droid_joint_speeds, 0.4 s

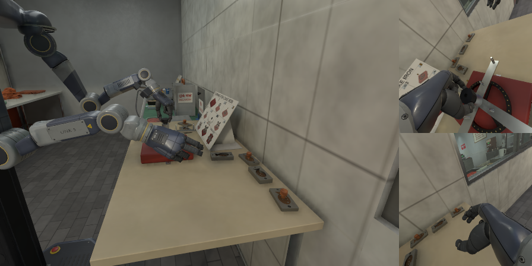R joints 3 15 5 87 3 -39 63, 639 -238 200, 65 49 -57, 60 -80 0, 51, tips 15 14 124, 24 79 125, 6 79 125, -10 41 66, -21 39 60. L joints 21 33 -18 81 33 -81 -36, 572 191 179, 1 0 -100, -80 60 -1, 20, tips 16 -23 124, 16 -71 125, 7 -45 63, -10 -42 56, -22 -42 51. Torso joints 700. Base. Camera 554 -804 443, 18 93 -33, 98 -19 0

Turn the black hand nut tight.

[0.00, 0.00, 0.00, 0.00, 0.00, 0.00, 0.00, 0.47, 0.000, 0.000, 0.000, 0.000, 0.000, 0.000, 0.000, 0.000, 0.000, 0.000, 0.000, 0.000, 0.000, 0.000, 0.000, -0.01, 0.67, -0.13, -1.06, 0.81, -0.63, -1.80, 0.95, 0.000, 0.028, 0.008, -0.003, -0.031, 0.009, 0.000, 0.000, 0.000, 0.000, 0.000, 0.000, 0.000, 0.000, 0.000, 0.000, 0.000, 0.000, 0.000]
